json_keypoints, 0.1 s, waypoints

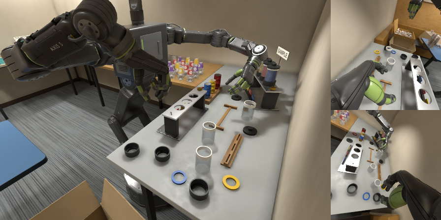R 403 -371 363, 0 0 -100, 46 89 0, 18, tips 15 30 124, 24 63 125, 6 63 125, -10 40 66, -21 39 60. L 474 129 208, -64 -30 -71, -50 86 9, 70, tips 15 -5 125, 24 -89 125, 6 -92 126, -10 -41 66, -22 -39 60. Base. Camera 683 -686 573, -52 68 -53, 81 58 -6
{"right": {"points": [403.6, -371.0, 483.1, 394.3, -388.0, 363.2, 411.6, -354.6, 363.0], "thumb": [14.9, 30.4, 124.3], "index": [24.0, 63.1, 124.9], "middle": [6.2, 63.2, 125.1], "ring": [-9.7, 39.8, 66.1], "little": [-20.9, 39.4, 59.8]}, "left": {"points": [551.4, 164.9, 292.9, 451.7, 167.3, 212.3, 497.1, 89.9, 204.3], "thumb": [14.8, -5.5, 124.6], "index": [23.6, -89.0, 125.5], "middle": [6.3, -92.1, 125.6], "ring": [-9.9, -40.6, 66.1], "little": [-21.7, -39.0, 59.8]}, "base": [0.0, 0.0, 0.000]}

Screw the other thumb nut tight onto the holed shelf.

{"right": {"points": [402.9, -371.1, 483.1, 393.7, -388.0, 363.2, 411.3, -354.7, 363.0], "thumb": [14.8, 30.4, 123.8], "index": [24.0, 62.9, 124.9], "middle": [6.1, 63.0, 124.6], "ring": [-9.7, 39.8, 66.0], "little": [-20.7, 39.4, 59.9]}, "left": {"points": [554.5, 193.5, 291.3, 468.9, 191.7, 199.5, 514.0, 135.2, 187.8], "thumb": [14.8, -11.4, 124.9], "index": [23.6, -80.9, 125.6], "middle": [6.3, -81.5, 125.6], "ring": [-9.9, -40.6, 66.2], "little": [-21.5, -39.0, 59.9]}, "base": [0.1, 0.0, 0.000]}
